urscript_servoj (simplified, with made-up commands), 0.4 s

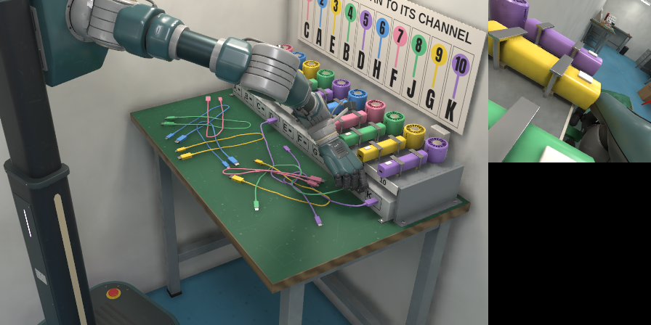R joints 65 72 -104 86 -136 76 -32, 425 -561 26, 15 -13 -98, -33 -94 8, 11, tips 14 29 105, 18 65 107, 7 45 63, -10 43 56, -22 42 51. Torso joints 767. Base. Camera -659 -1131 892, 64 54 -55, 65 -76 0
servoj([1.1346, 1.2531, -1.8237, 1.4941, -2.3764, 1.3218, -0.5499])
rq_move(227)
set_thumb([0.014, 0.029, 0.105])
set_index([0.018, 0.065, 0.107])
set_middle([0.007, 0.045, 0.063])
set_ring([-0.010, 0.043, 0.056])
set_little([-0.022, 0.042, 0.051])
set_torso([0.767])
set_base([0.000, 0.000, 0.0000])

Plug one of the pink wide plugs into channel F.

servoj([1.1582, 1.3120, -1.8029, 1.6135, -2.3531, 1.4210, -0.5009])
rq_move(225)
set_thumb([0.017, 0.028, 0.106])
set_index([0.018, 0.065, 0.108])
set_middle([0.006, 0.044, 0.073])
set_ring([-0.010, 0.041, 0.062])
set_little([-0.021, 0.039, 0.057])
set_base([0.000, 0.000, -0.0004])
